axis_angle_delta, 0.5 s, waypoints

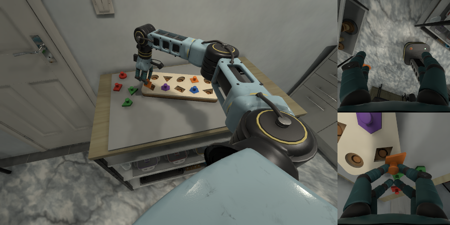R 611 -349 109, 14 10 -99, -47 88 2, 12, tips 19 -14 131, 19 14 131, -19 8 129, -19 -8 129. L 382 421 246, 0 0 -100, 0 -100 0, 112, tips 19 66 131, 19 -66 131, -19 -66 131, -19 66 131. Base. Head -43 51. Camera 109 -52 545, 46 -43 -78, -68 -73 0

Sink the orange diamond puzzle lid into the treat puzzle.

right position: 1.4 -3.1 -2.7; rotation: -0.10 -0.09 -0.99 8.2; gripper: 0.0; thumb: 0.0 0.4 -0.1; index: 0.0 -0.6 -0.2; middle: 0.0 -0.1 0.0; ring: 0.0 0.0 0.0
left position: 0.0 0.0 0.0
base: 0.0 0.0 0.0
